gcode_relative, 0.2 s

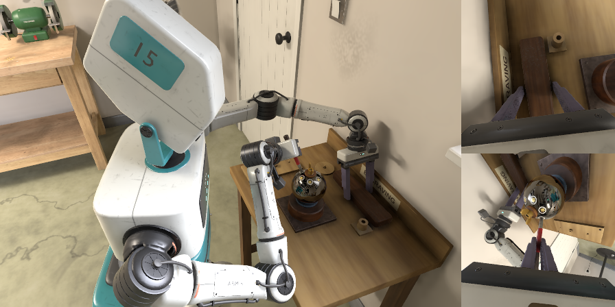R 401 236 216, 51 67 -54, -84 24 -49, 11. L 635 242 23, 10 -31 -95, -94 -33 0, 78. Base. Camera 238 -567 872, -4 78 -63, 100 1 -5

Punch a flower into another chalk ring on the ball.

T1 G91 G1 X0.0 Y0.0 Z0.0 A0.0 B0.0 C0.0 S0.0
T2 G91 G1 X1.9 Y-5.2 Z0.2
